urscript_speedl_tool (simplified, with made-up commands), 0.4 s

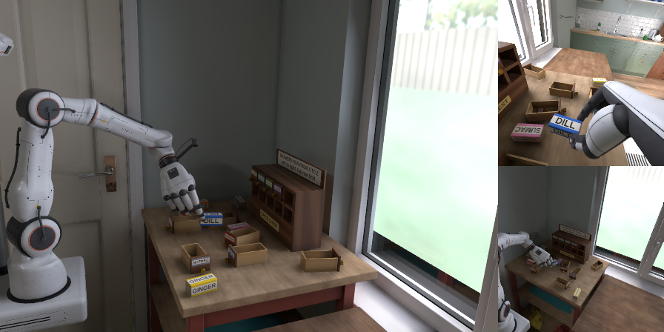R -149 502 1300, 44 89 9, 20 0 -98, 16, tips 21 39 176, 22 91 178, 9 62 94, -14 58 84, -30 58 76. Base. Camera 600, 1 25 97, 100 -3 0

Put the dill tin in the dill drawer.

speedl(in_tool([0.067, 0.198, -0.051, 0.07, -0.26, -0.15]), a=5)
rq_move(253)
set_thumb([0.000, 0.000, 0.000])
set_index([0.000, 0.000, 0.000])
set_middle([0.000, 0.004, -0.009])
set_ring([-0.001, 0.002, -0.005])
set_little([-0.001, 0.002, -0.005])
set_base([0.000, 0.000, 0.000])
